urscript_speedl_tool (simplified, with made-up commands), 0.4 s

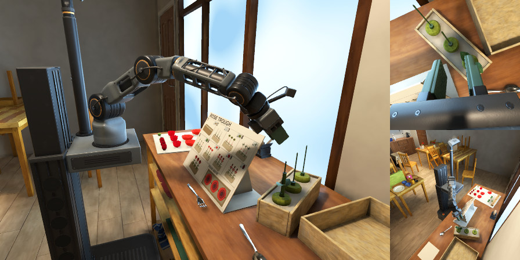R 255 214 659, 65 75 11, 15 0 -99, 31. Base. Camera 500, 0 28 96, 100 0 0

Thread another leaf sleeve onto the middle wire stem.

speedl(in_tool([0.089, -0.258, -0.028, 0.35, -0.08, -0.41]), a=5)
rq_move(172)
set_base([0.000, 0.000, 0.000])
